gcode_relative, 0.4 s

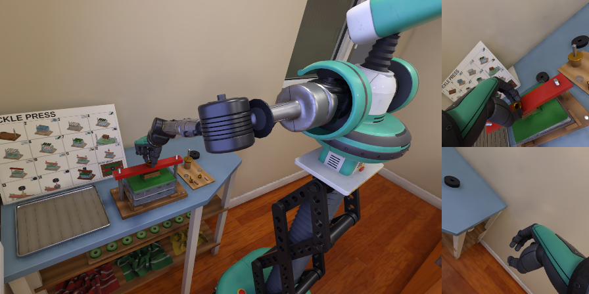R 446 -217 154, -1 0 -100, 98 18 0, 18, tips 15 30 125, 24 63 125, 6 63 126, -10 40 66, -21 39 60. L 429 467 166, 1 5 -100, -100 4 -1, 16, tips 15 -31 124, 23 -61 125, 6 -63 126, -10 -43 56, -22 -41 51. Base. Camera -253 808 718, 60 -61 -52, -63 -76 15

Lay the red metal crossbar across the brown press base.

T1 G91 G1 X0.0 Y0.0 Z0.0 A0.0 B0.0 C0.0 S17.9
T2 G91 G1 X-0.1 Y-0.1 Z-0.9 A0.0 B0.0 C0.0 S22.3
T2 M100 (thumb) -1.7 23.9 7.2
T2 M100 (index) 1.8 -12.0 3.7
T2 M100 (middle) 0.9 -14.4 5.4
